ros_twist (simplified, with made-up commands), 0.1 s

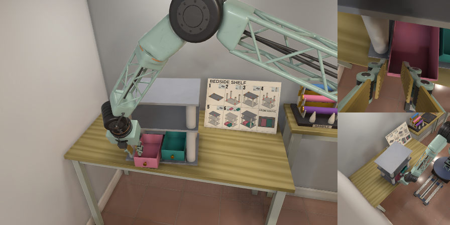R 951 -290 120, 5 -44 -90, -99 -10 -1, 32. Base. Camera 554 497 876, 22 -81 -54, -97 -23 -5

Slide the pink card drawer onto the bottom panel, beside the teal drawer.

twist: {linear: {x: -0.132, y: 0.085, z: -0.053}, angular: {x: -0.25, y: -0.05, z: -0.06}}
gripper: {position: 0.032}
cmd_vel: {linear: {x: 0.000, y: 0.000}, angular: {z: 0.00}}
